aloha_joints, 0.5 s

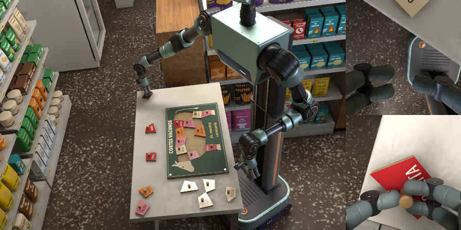R joints 9 45 36 52 -61 -124, 324 -656 835, 0 0 -100, 11 99 0, 3, tips 0 -11 130, 12 9 132, -12 9 131. L joints -31 6 120 5 -89 93, 249 257 900, 0 0 -100, 0 -100 0, 18, tips 0 18 129, 12 -17 131, -12 -17 131. Torso joints 908. Base. Camera 952 1037 2375, -30 -65 -70, -84 52 -12
[-0.536, 0.104, 2.095, 0.086, -1.556, 1.621, 0.14, 0.000, 0.018, 0.129, 0.012, -0.017, 0.131, -0.012, -0.017, 0.131, 0.150, 0.780, 0.633, 0.908, -1.071, -2.164, 0.02, 0.000, -0.011, 0.130, 0.012, 0.009, 0.132, -0.012, 0.009, 0.131, 0.908, 0.000, 0.000, 0.000]

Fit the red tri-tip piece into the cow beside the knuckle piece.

[-0.537, 0.104, 2.095, 0.086, -1.555, 1.621, 0.14, 0.000, 0.018, 0.129, 0.012, -0.017, 0.131, -0.012, -0.017, 0.131, 0.089, 0.812, 0.733, 0.937, -1.103, -2.111, 0.00, 0.000, -0.009, 0.128, 0.012, 0.007, 0.130, -0.012, 0.008, 0.131, 0.908, 0.000, 0.000, 0.000]
